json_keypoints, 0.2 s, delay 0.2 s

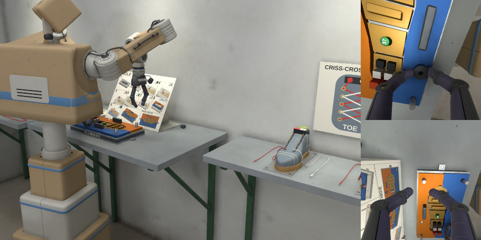R 349 -240 162, 0 0 -100, -96 28 0, 30, tips 0 -23 146, 0 24 146. L 264 12 60, 0 1 -100, -100 1 0, 21, tips 0 19 146, 0 -19 146. Base. Camera -1235 -1091 593, 89 36 -28, 37 -93 0
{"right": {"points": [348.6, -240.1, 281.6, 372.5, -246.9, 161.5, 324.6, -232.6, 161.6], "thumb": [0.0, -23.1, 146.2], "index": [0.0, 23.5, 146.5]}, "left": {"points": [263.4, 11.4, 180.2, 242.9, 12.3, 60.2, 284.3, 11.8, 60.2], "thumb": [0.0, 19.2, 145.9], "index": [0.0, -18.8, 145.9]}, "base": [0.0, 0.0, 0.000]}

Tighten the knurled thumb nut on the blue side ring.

{"right": {"points": [348.8, -239.8, 281.6, 372.7, -246.7, 161.6, 324.8, -232.5, 161.7], "thumb": [0.0, -23.5, 146.2], "index": [0.0, 23.4, 146.5]}, "left": {"points": [265.0, 11.3, 180.3, 238.8, 12.3, 60.3, 291.6, 11.8, 60.4], "thumb": [0.0, 26.1, 146.3], "index": [0.0, -25.4, 146.3]}}
